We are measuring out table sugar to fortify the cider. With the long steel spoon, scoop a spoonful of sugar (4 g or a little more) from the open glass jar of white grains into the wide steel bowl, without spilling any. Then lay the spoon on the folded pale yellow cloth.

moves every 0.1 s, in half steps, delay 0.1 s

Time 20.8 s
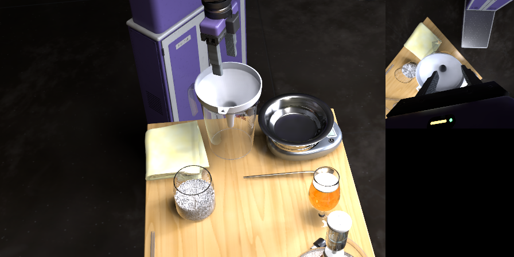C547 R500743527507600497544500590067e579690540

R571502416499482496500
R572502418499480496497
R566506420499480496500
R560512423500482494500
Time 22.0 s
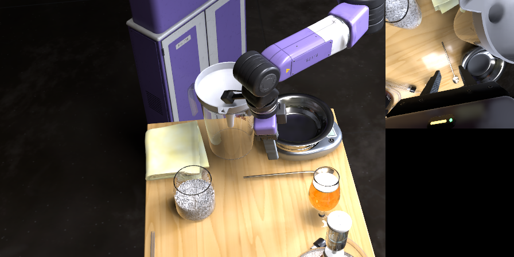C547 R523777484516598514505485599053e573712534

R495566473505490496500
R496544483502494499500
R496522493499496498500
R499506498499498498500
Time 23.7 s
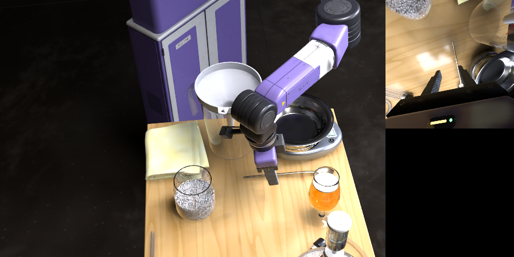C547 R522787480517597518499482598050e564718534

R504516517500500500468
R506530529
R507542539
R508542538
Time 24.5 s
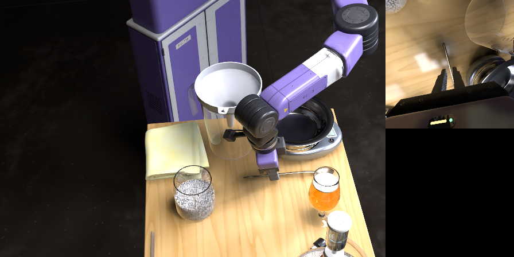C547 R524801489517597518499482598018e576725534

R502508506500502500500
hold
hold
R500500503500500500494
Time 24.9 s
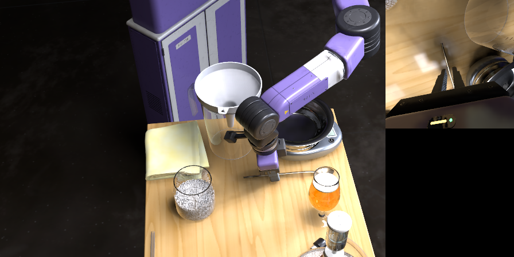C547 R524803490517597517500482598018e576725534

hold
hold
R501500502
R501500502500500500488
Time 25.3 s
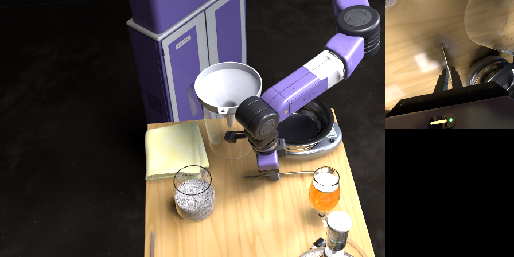C547 R524803490517597517500482598012e576725534

hold
hold
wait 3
R498494501
R496484495
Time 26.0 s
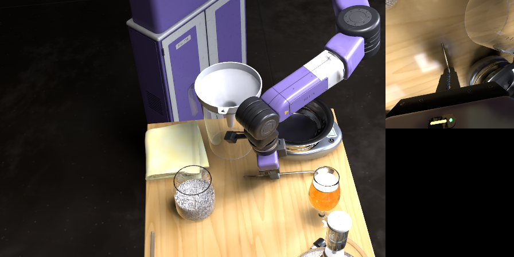C547 R524803490517597518499482598005e576725534

R490466485
R483448477500498500500
R475438471497492503500
R467434465492486506500
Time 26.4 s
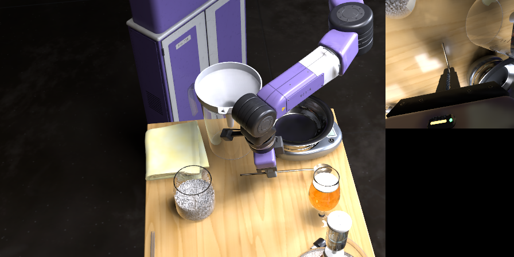C547 R521794485516597517497483598005e570721534

R463434463491480511500
R460438463488476513500
R463440463486472514500
R465440465485470516500
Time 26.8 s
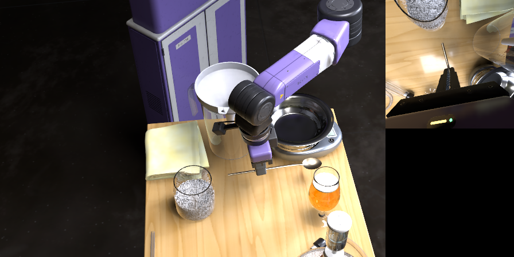C547 R512780476504599511481490598005e564715534

R467440465485468516500
R470440465485468516500
R471438469485470516500
R475438471483470514500
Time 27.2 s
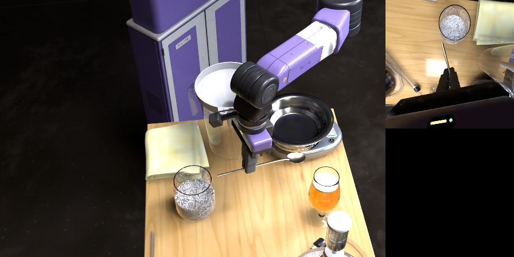C547 R505768468491600499459497591005e565709535

R477438473483470514500
R477442473485470516500
R475448471486470514500
R473458468485468513500
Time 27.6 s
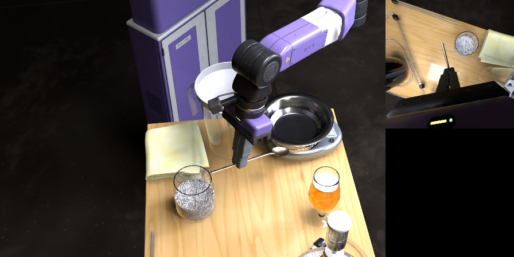C547 R500756462483597485439501579005e567703536

R467466468483468511500
R467472468482468510500
R467474468484468509500
R467474470484468509500
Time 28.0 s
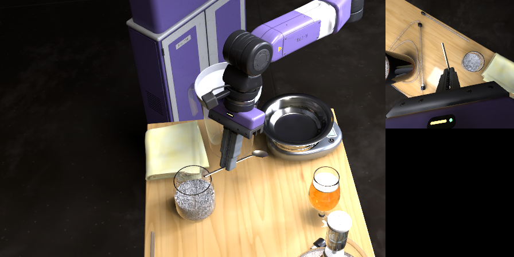C547 R493750454481593469421504561005e563701537

R468474472484468509500
R469476476482468510500
R471476478482468510500
R472476482484468509500
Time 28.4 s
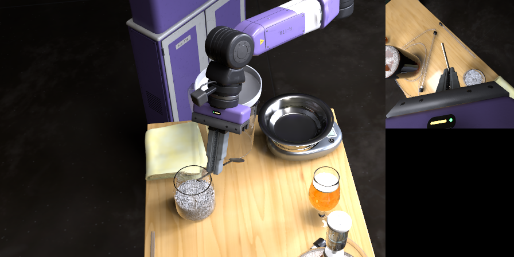C547 R486745448484587454408504539005e558699538

R470476486484468509500e467498507
R471476488482468510500
R472480489484468509500
R471482493484468509500
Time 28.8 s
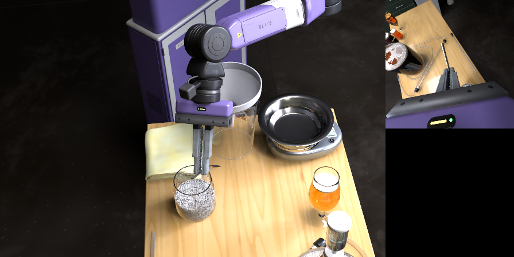C547 R479741444491580441401501516005e550698540

R475490498485472507500
R482500500490478506500
R488510502493486504500
R494512502496494501500
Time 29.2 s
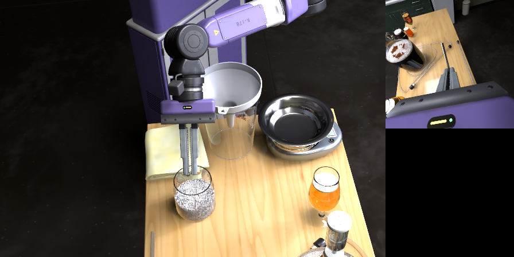C547 R475742443499575433400497499005e543699542

R500508503498498501500
hold
hold
R500496503
hold
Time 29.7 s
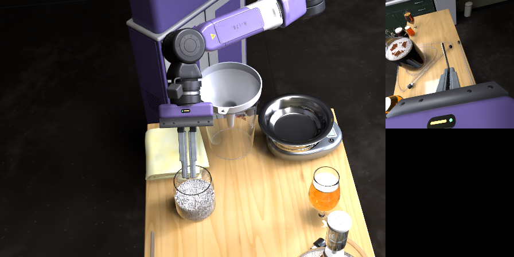C547 R475743443499574433400496498005e543700542

hold
R506506508497494500500
R512518511496486498500
R519532516493478498500
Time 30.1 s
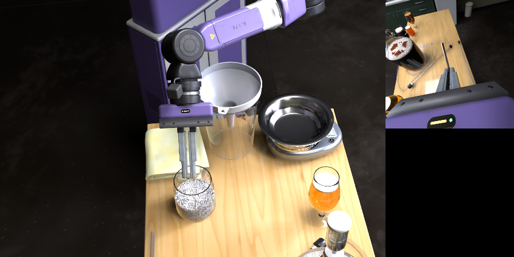C547 R475745444501573432400496494005e543700541

R524544522492470499500
R526550525490466498500
R522550526490468498500
R515544524493476498500
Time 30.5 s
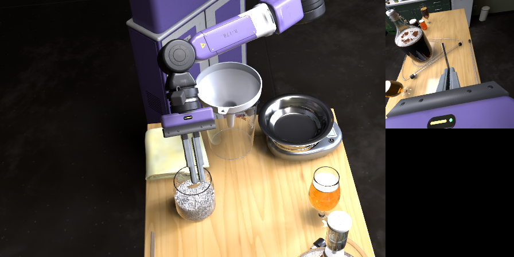C547 R480755448517569429404496473005e540705541

R510536521497484500500
R501530520501492502500
R496526517503498500500
R496524514506500500500
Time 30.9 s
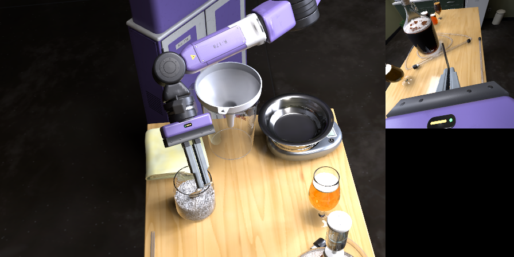C547 R481763452524568430407496463005e538708541

R496524514507500502500
R496522514508500504500
R498518513510500505500
R498508510510500505500
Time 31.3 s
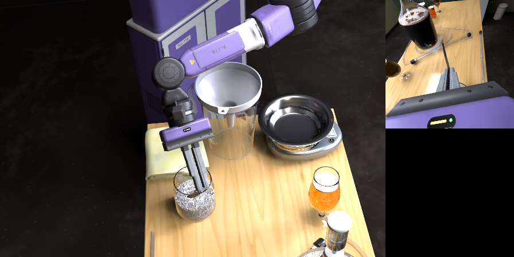C547 R480769455523572434407496463005e538711541

R498500507507500505500
R500486506505500503500
R501472504
R501466502
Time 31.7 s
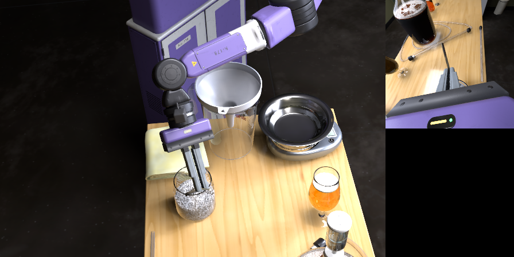C547 R480768455522575438407496463005e538709541

R503466500503500503500
R504470499504500505500
R510474497505498506500
R519486492512492514500
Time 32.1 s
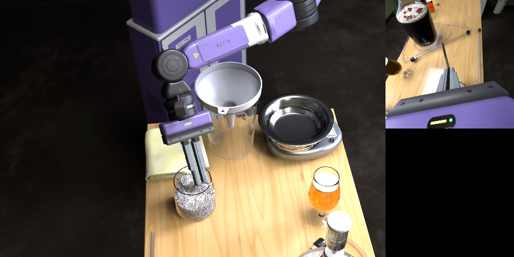C547 R480762455520577440407494463005e539707541

R527496488515488521500
R531506487518488524500
R531510490521488527500
R529514491521486527500
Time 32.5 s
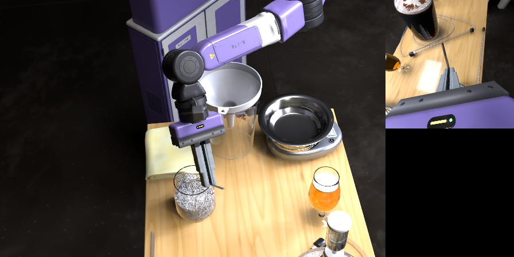C547 R486763452511586451413485454005e545708539

R529514494521486527500
R527514498519484526500
R528512499519482526500
R527510504519482526500
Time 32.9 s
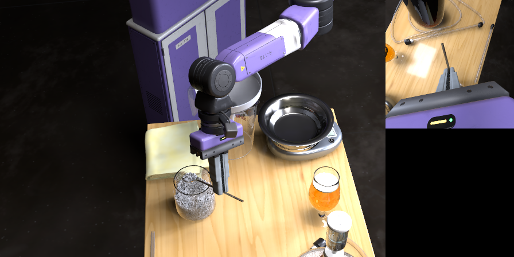C547 R491767450498594465423477441005e550711537

R529510507518480524500
R528512511517478523500
R526510515518478524500
R523508517518480524500
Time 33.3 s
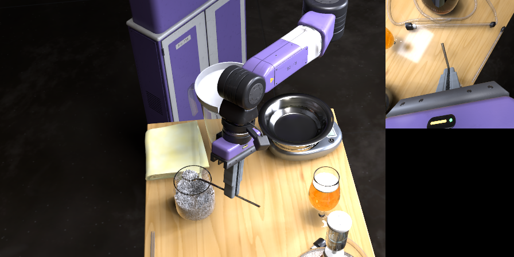C547 R497770451485596477438473426005e560714535

R520510517517480523500
R513508515514484517500
R508504512509490511500
R504500507504496505500
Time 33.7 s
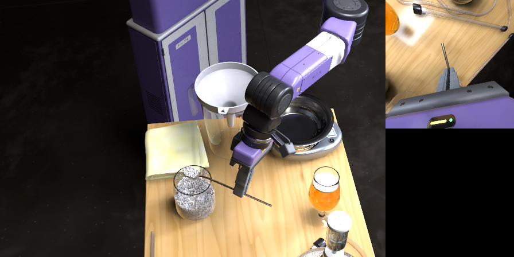C547 R501772454473595485453474416005e568717534

hold
hold
hold
hold
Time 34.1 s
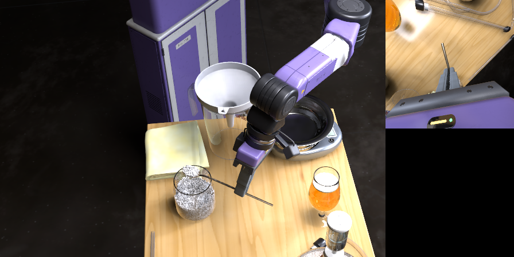C547 R501772454472595486454474415005e568717534

R505496503500502500500
R511494504500506500500
R521492506502512499500
R529492509503520497500
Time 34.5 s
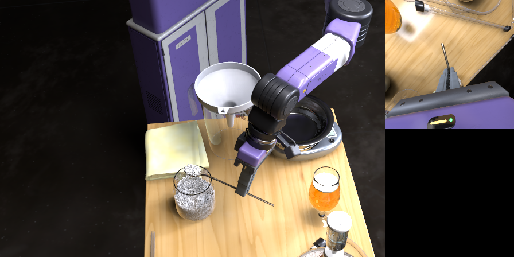C547 R503772455472595487451474417005e570717534

R537490513505526496500
R544488518505530496500
R547488521503532495500
R545488522503534495500
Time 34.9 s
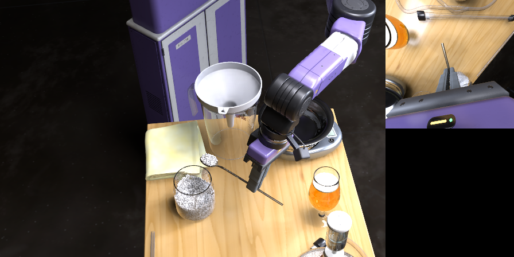C547 R511771457473596495434478428005e573716534

R544488523506536495500
R545490525506536495500
R539490527505536493500
R539492530505536493500
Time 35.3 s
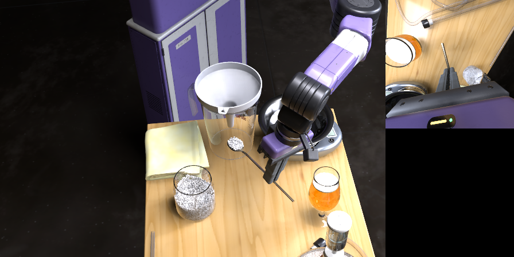C547 R521769462477597505416483448005e575714534

R533494532503536495500
R528498536503534495500
R521502540503534495500
R515508542502536496500
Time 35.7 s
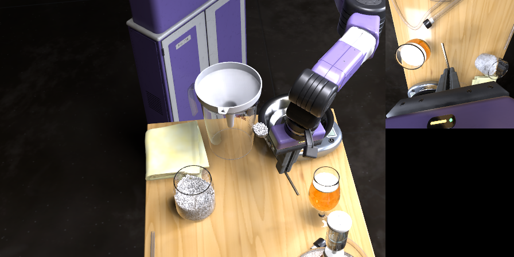C547 R527769469484598513405488472005e580714534

R509512545502536496500
R505514549502536496500
R503514550502534496500
R505514549502532496500
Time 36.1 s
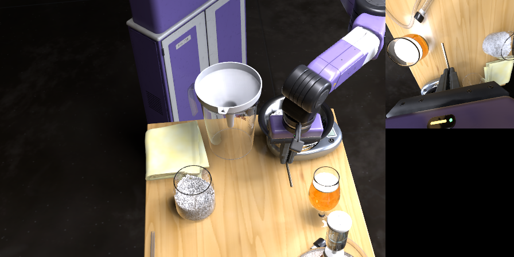C547 R529772478492598517400492499005e587716535

R502510543502528499500
R501508536502522499500
R501504526502514499500
R501502517502510499500
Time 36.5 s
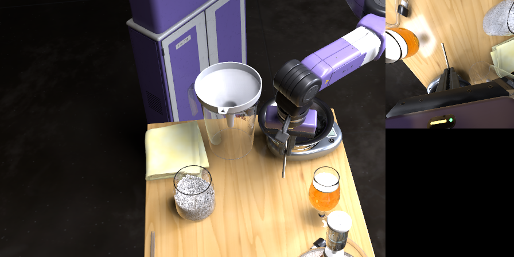C547 R530775487497598518402493518005e591718535

R501500510
hold
hold
hold
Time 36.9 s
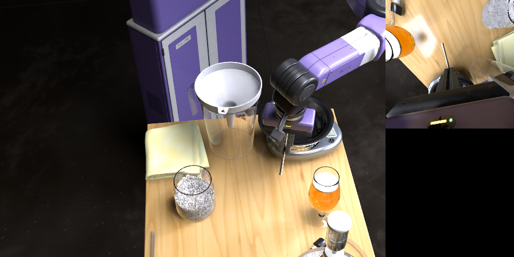C547 R530776488498598519402494521005e591718536

hold
R500494503498502504500
R497492503496504508500
R494490505493506516500
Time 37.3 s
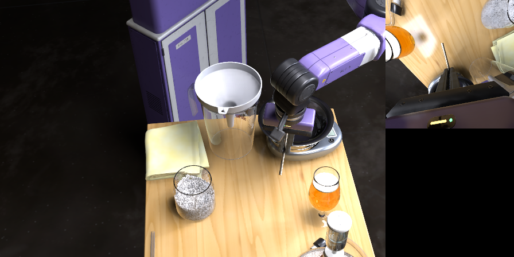C547 R530775488496598518403492522005e593718536

R490488506491510523500
R490484506491512526500
R488482508491512529500
R489482509489514530500
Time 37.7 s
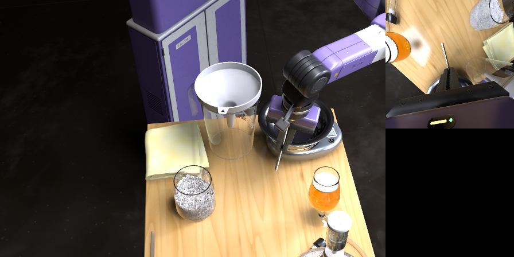C547 R527773489480597512407478531005e603722539

R489482509488514532500
R492480509489514533500
R493480511490514532500
R496480511489514530500
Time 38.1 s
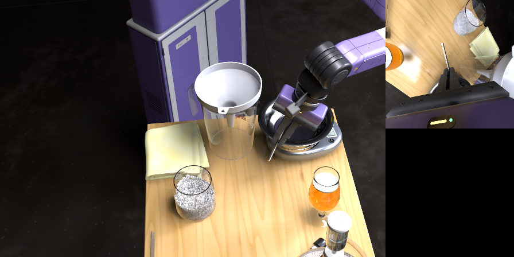C547 R525769490459591507419460543005e614730543

R498480513489514530500
R498480513489514530500
R499482511489514530500
R503482513488514532500
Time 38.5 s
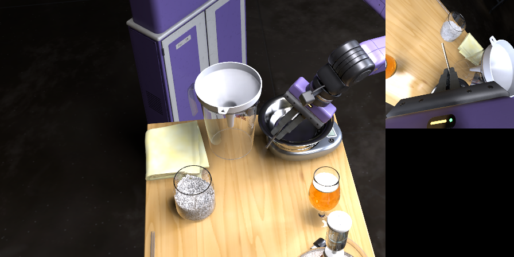C547 R525766493440580505435448555005e622740549

R504482515489514533500
R506480513490512532500
R508482512493512532500
R511484509493512532500
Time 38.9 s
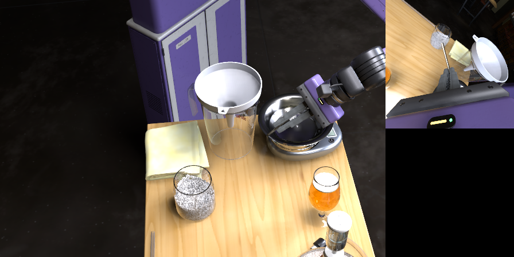C547 R526762495423563505454439565005e626752555

R511484509494512534500
R512484508496512532500
R514486507497512534500
R515486508497512534500
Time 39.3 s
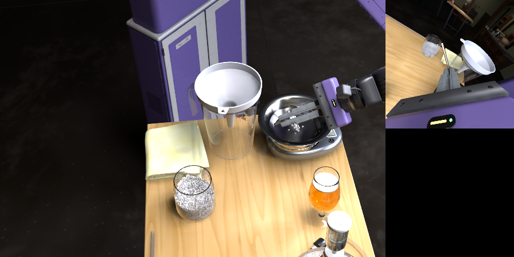C547 R529759497410543511477433571005e625764560

R515488508496512532500
R516488507496512532500
R516490507497514534500
R516492507496512535500
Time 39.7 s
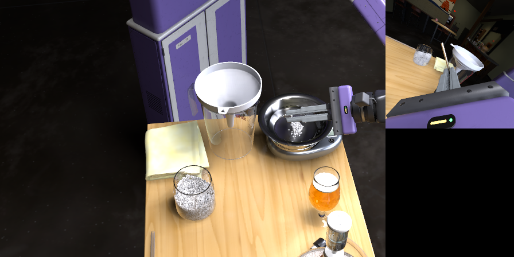C547 R533757498404519518501432574005e621772563

R516492507494512534500
R518492506496512532500
R520494504497512534500
R520496504497512534500
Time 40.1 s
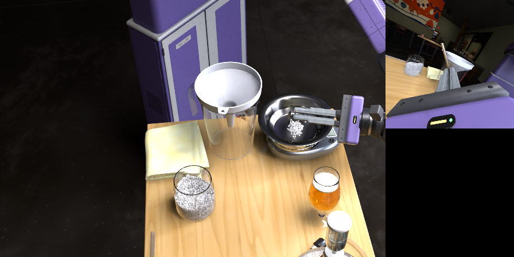C547 R537756499404495527524438575005e614778563

R518498506496512532500
R517498504496512529500
R514498504496510527500
R510498502498506520500
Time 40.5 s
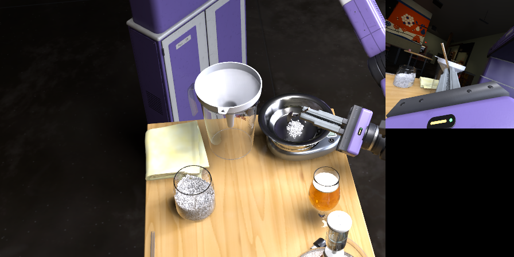C547 R541756499410473535544448573005e608779560

R507498502499504511500
hold
R500496503498502501500
hold
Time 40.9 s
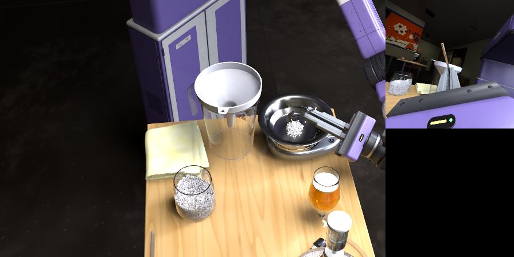C547 R542756499414467538550453573005e606779559

hold
R498498501
hold
R497494503499500498500
R494490502496498495500
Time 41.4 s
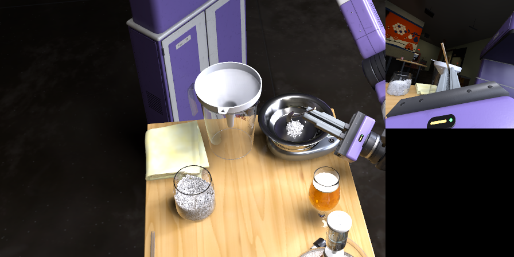C547 R542756500414467539550453573005e606778558

R491482502491498489500
R484472503487498482500
R478466505482498476500
R475464505479498473500
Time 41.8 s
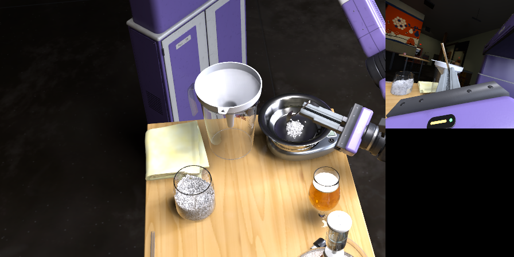C547 R539751500410482540544454578005e609774557

R474464504478496471500
R473466505478496471500
R471468506478496471500
R471470506478496471500
